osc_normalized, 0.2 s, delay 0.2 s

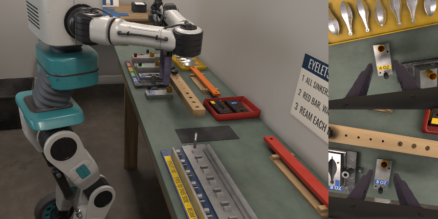R 371 -194 79, 0 0 -100, -32 -95 0, 57. L 595 247 78, -1 0 -100, -33 -95 0, 57. Base. Camera -329 -1246 566, 50 74 -44, 84 -53 6

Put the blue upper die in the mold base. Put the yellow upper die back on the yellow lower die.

[0.004, 0.004, -0.094, 0.000, 0.000, 0.000, 0.11, 0.000, 0.001, -0.103, 0.000, -0.001, -0.008, 0.11, 0.000, 0.000, 0.000]
